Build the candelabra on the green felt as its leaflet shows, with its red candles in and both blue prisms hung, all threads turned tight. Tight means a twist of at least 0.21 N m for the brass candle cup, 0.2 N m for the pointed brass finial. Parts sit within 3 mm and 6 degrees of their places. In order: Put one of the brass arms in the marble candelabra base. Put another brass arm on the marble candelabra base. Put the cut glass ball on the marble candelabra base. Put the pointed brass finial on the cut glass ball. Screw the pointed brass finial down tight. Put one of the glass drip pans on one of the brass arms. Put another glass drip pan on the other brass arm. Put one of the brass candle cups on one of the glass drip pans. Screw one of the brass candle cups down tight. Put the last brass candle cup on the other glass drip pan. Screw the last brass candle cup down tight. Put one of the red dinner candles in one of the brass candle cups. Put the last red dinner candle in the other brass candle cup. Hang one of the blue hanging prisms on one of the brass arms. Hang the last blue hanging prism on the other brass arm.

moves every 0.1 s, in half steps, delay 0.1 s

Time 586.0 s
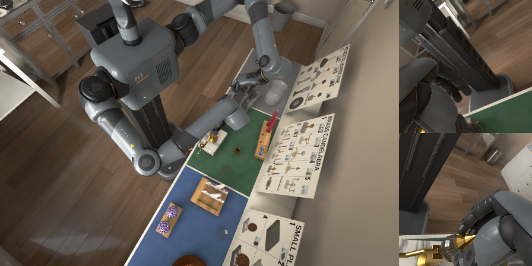C563 R513699364498600500457500590022t516527624i525565625m506566624r487540566e451655302 L548681402499600500597501474045t517484624i526423625m506422625r487460567e540602466

R497500501501574498500m500496501
R500500500501594498500t501502499i500498499m500501500
R500500500501602498500t501508499i500495499m500499499r500500499
R498500499501604498500t502512497i499493498m500497497r500500497
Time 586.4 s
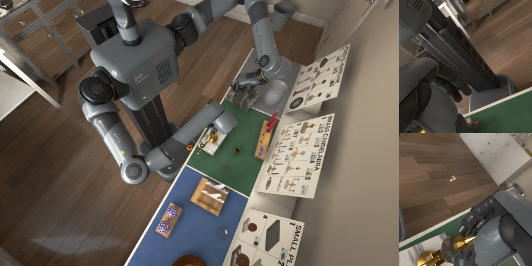C563 R513699364498600500510500600022t516525624i525564625m506564625r487540566e439659296 L548681402499600500597501474045t517484624i526423625m506422625r487460567e540602466

R500500500501604498500t501513497i499492498m500494498e437536495
R499500502501602498500m500494498r500500497
R499500502501602498500r500500497
R502500501499604497500r500500497
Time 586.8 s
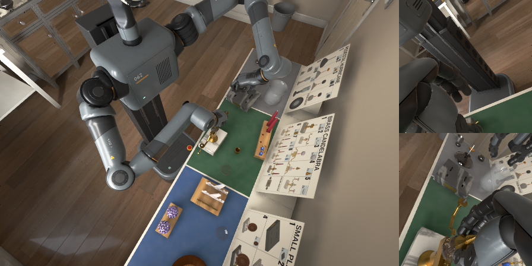C563 R513699364499600502577500564019t516528623i525563625m506564624r487540563e426666294 L547681402499600500597501474045t517484624i526423625m506422625r487460567e540602466

R502500501499604497500t503511498r500500497
R502500501499604497500
R502500501498604499500t503511497r500501497
R501500503498598499500
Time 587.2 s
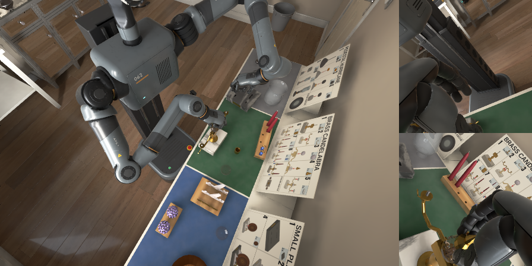C563 R513699364501600502600499492019t516528624i525563625m506564624r487540560e427679304 L547681402499600501597501474045t517484624i526423625m506422625r487460567e540602466

R499498502498562499500
R499498502497522501500r500501499
hold
hold
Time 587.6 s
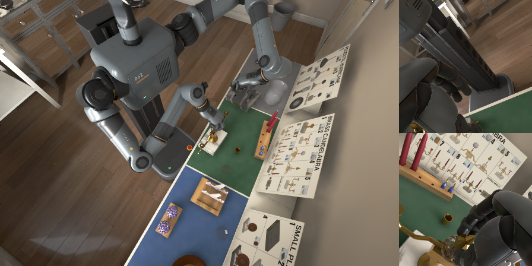C563 R513699364502600502585499447019t516528623i525563625m506564624r487542558e433685315 L548681402499600501597501474045t517484624i526423625m506422625r487460567e540602466

R499498502499482502500t502508498i500495498m500496498r500501499
R499500502499458502500t500503499i500498499m500499499r500500499
R498500499500428500500t500499500i500501500m500501500r500499500
R498500499500406500500t500499500i500501500m500502500r500499501e457456427
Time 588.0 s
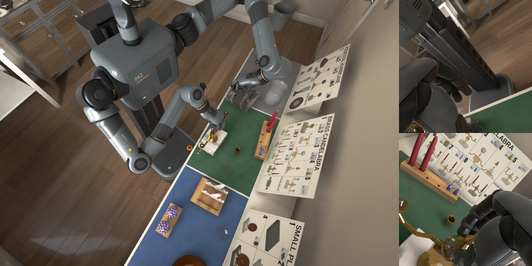C563 R513699364501600501592500461019t516528623i525564625m506564624r486543556e432683312 L548681402499600500597501474045t517484624i526423625m506422625r487460567e540602466

R498500499500394500500t500498500i500502500m500502500
R498500499502392501500t499498500i500502500m500502500
R498500499502392501500t499497500i500502500m500502500
R501500498501392503500t500499500
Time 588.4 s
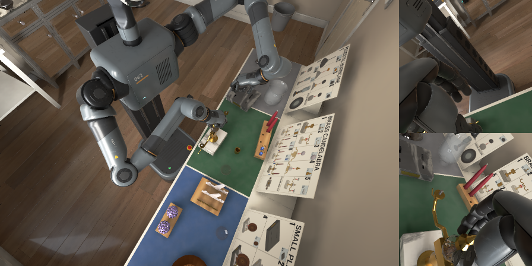C563 R513699364500600501594500535024t516526623i525566625m506567624r487542557e425672297 L547681402499600501597501474045t517484624i526423625m506422625r487460567e540602466

R502498496501392503500i500501500m500501500e541442481
R502498496502392501500i500502500r500499504
R501498498502390501500r500499505
R502498501501390503500t501501500i500501500r500498506
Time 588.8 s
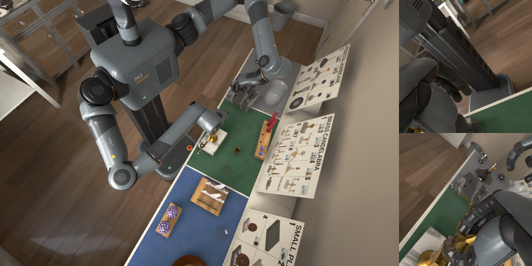C563 R513699364499600500539500592027t516524623i525568625m506568624r487541558e432659293 L547681402500600501597501474045t517484624i526423625m506422625r487460567e540602466

R502500501501390503500r500500505
R500500500499398502500r500500504
R499498502499436502500
hold
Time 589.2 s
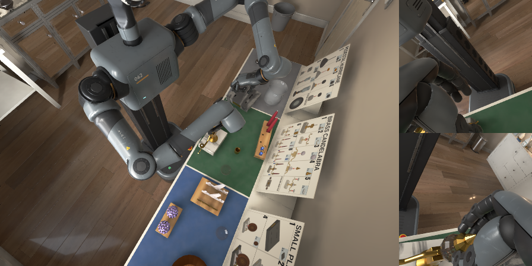C563 R513699364499600500462499592027t517525623i526569625m506568624r487540565e450654301 L548681402499600501597501474045t517484624i526423625m506422625r487460567e540602466

R496500498499496502500
hold
Rt500502500i500496500m500497500
R502500501499506502500t500504500i499494500m500495500
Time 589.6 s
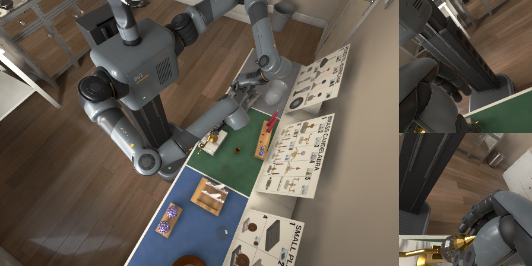C563 R513699364498600500452499588027t517525623i526569625m506568624r487540566e452653302 L547681402500600501597501474045t517484624i526423625m506422625r487460567e540602466

R502500501500516500500i499494500m500495500
R498500499500532500500t500499500i499494500m500495500
R498500499500552500500i500499499m500495500
R498502499501576498500t500502500i500497499m500499500
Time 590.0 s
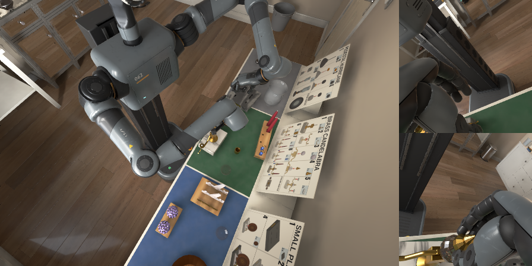C563 R513699364498600500464499593021t517526624i525564625m506563625r487540566e450654301 L548681402499600500597501474045t517484624i526423625m506422625r487460567e540602466

R501502498499594497500t501508499i500496499m500498499
R499500497500602500500t501512498i500494499m500497498r500500497
R498500499501604498500t502513497i499493498m500494497
R498502499501604498500i499492498r500500497
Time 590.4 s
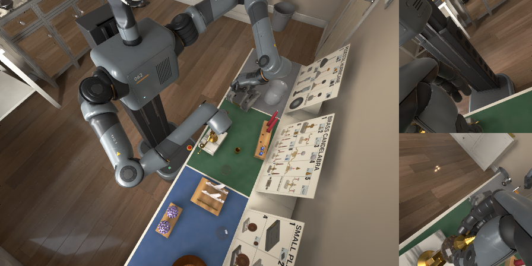C563 R513699364498600501528500596020t516527624i525563625m506563625r487540566e435658293 L547681402499600500597501474045t517484624i526423625m506422625r487460567e540602466

R500500500501604498500r500500497e452546506
R499500502501604498500r500500497
R499500502499604497500r500500497
R499500502499604497500
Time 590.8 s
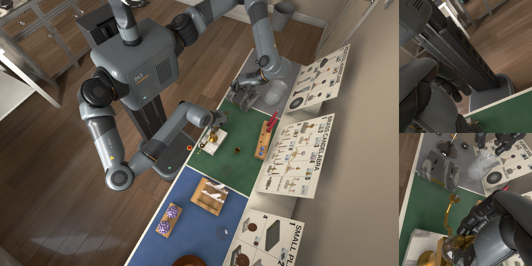C563 R513699364499600502587500548019t517528624i525563625m506563625r487540561e425667294 L547681402499600500597501474045t517484624i526423625m506422625r487460567e540602466

R499500502499604497500r500501497
R499500502498604499500
R499500502498598499500
R499498502498562499500r500501499
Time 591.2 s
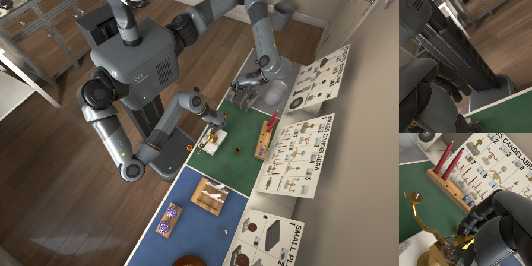C563 R513699364501600502596500473019t517528624i525563625m506563625r487541558e431679306 L548681402499600501597501474045t517484624i526423625m506422625r487460567e540602466

R499498502
hold
hold
R499500502500484500500t501508498i500494498m500495498r500501499
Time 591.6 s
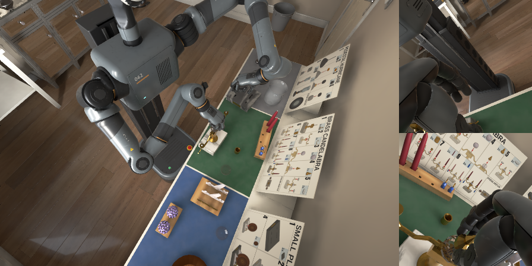C563 R513699364502600501585499448019t516528624i525563625m506563625r487542557e435683313 L548681402499600501597501474045t517484624i526423625m506422625r487460567e540602466

R499500502499460502500t500503499i500498499m500498499r500501500
R497500501499430502500t500499500i500501500m500501500r500499500e463466443
R497500501500406500500t500499500i500501500m500502500r500499501
R498500499502394501500t500498500i500502500m500502500
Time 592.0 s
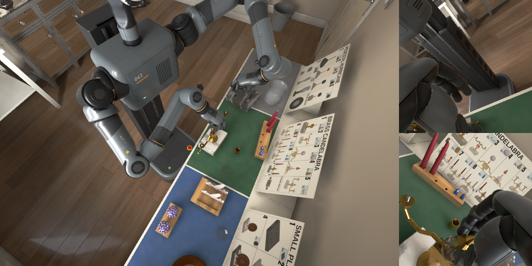C563 R513699364501600501597500475020t516527623i525564625m506564625r486543557e431679306 L548681402499600500597501474045t517484624i526423625m506422625r487460567e540602466

R498500499502392501500t500497500i500502500m500502500
R499498497502392501500t500496500i500503500m500503500
R499500497502392501500t500498500
R502498496502392501500t500501500
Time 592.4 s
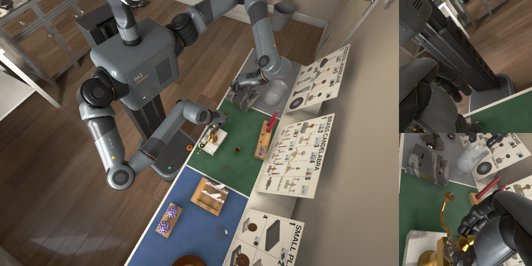C563 R513699365499600501585500553026t516524624i525567625m506567625r487542557e425665293 L547681402499600500597501474045t517484624i526423625m506422625r487460567e540602466

R502498496500392500500i500502500r500499504e560456502
R503498499501392503500r500499505
R502498501501390503500i500501499r500499506
R502498501501390503500i500500499r500499505
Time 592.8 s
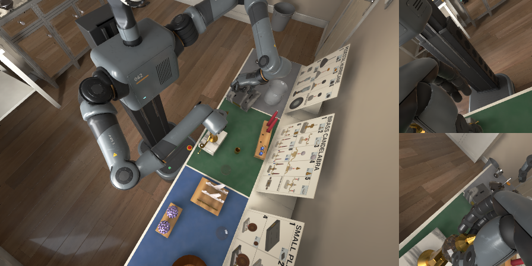C563 R513700364499600500520500598028t516525624i526569625m506569625r487541561e437655293 L547681402500600501597501474045t517484624i526423625m506422625r487460567e540602466

R500500500499398502500r500500504
R500498500499436502500
R498498499499476502500
hold
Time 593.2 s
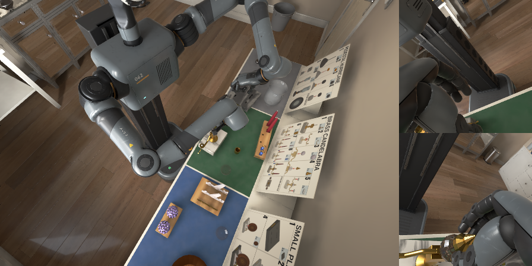C563 R513699364499600501454499589028t516525624i526569624m506569625r487541566e452652301 L548681402499600500597501474045t517484624i526423625m506422625r487460567e540602466

hold
hold
hold
R502500501499506502500t500505500i500496500m500494500
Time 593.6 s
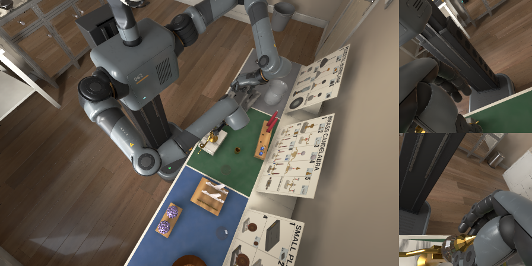C563 R513699364499600500452499588028t516525624i526569624m506569625r487541566e452652302 L547681402499600501597501474045t517484624i526423625m506422625r487460567e540602466

R500500500500516500500
R498500499500534500500t500505500i500496500m500494499
R497500501500552500500t500499500i500496500m500494499
R497500501500574500500t501502499i500499500m500498499
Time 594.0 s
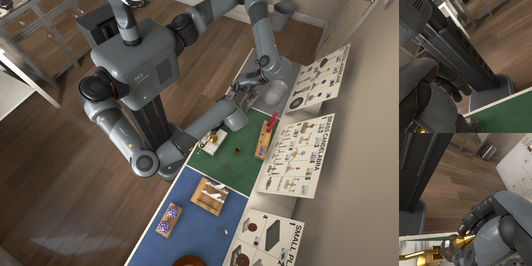C563 R513699364498600500464499593021t516527624i525566624m506564625r487541566e450652300 L548681402499600500597501474045t517484624i526423625m506422625r487460567e540602466

R498500499501594498500t502508498i500499499m500497498r500500499
R499500497501602498500t502514497i500498499m500496498r500500497
R498500499501604498500t502514497i500496499m500494498
R497500501501604498500t502512497r500500497
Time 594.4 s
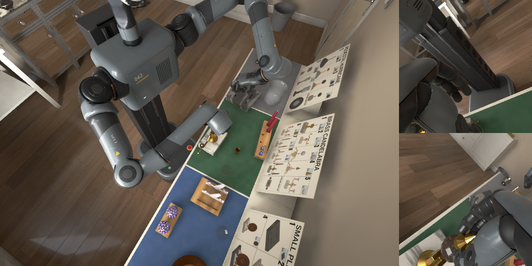C563 R513699364498600501528500596020t516528623i525565624m506564624r487541565e436655292 L548681402499600500597501474045t517484624i526423625m506422625r487460567e540602466

R498500504501604498500i500495499r500500497
R498500504501604498500t501510497
R500500504499604497500r500500497e491570537
R500500504499604497500
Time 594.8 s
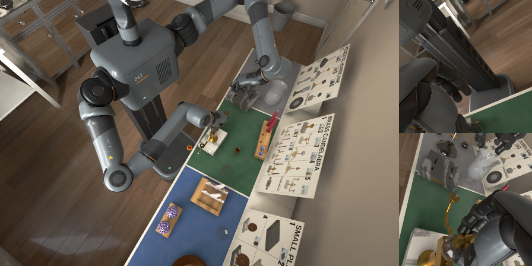C563 R513699364499600502588500548019t516529623i525565624m506564625r487541561e426663292 L547681402499600500597501474045t517484624i526423625m506422625r487460567e540602466

R501500503499604497500r500501497
R501500503499604497500
R501498503498598499500
R501498503498562499500t503511498r500501498e542522549
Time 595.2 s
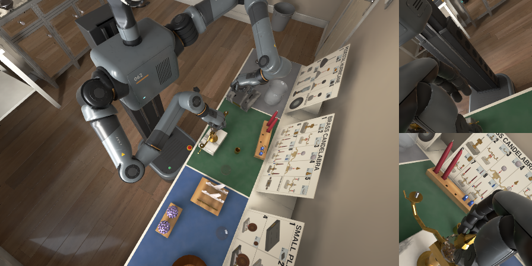C563 R513699364501600502596499473019t516529623i525565624m506563625r487542558e431677304 L547681402499600501597501474045t517484624i526423625m506422625r487460567e540602466

hold
hold
hold
R501500503499482502500t501509498i500497499m500495498
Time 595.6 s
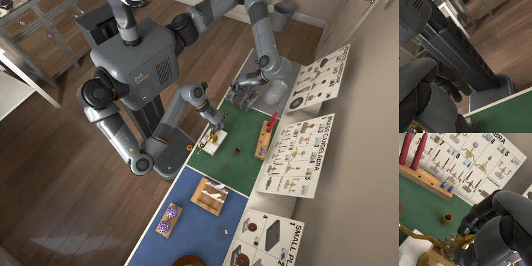C563 R513699364502600501585499448019t516528624i525565624m506563625r486543556e436680310 L547681402499600501597501474045t517484624i526423625m506422625r487460567e540602466

R501500503499460502500t500503499i500499499m500498499
R500500500500430500500t500499500i500501500m500501500
R500500500500404500500t500498500i500501500
R500500500499394502500t500498500i500502500m500502500
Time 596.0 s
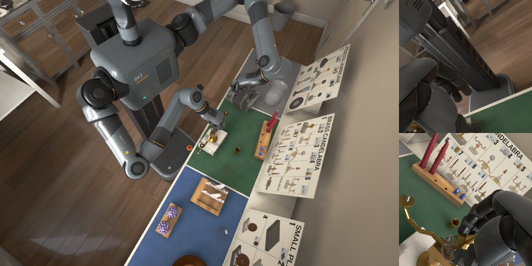C563 R513699364501600501597499475021t516527624i525565624m506564625r486543556e431676304 L547681402499600500597501474045t517484624i526423625m506422625r487460567e540602466

R498500499501392503500t500498500i500503500m500503500e475428441
R498498499502390501500t500498500
R499498497502392501500i500501500m500502500
R502500496502392501500m500502500r500500501
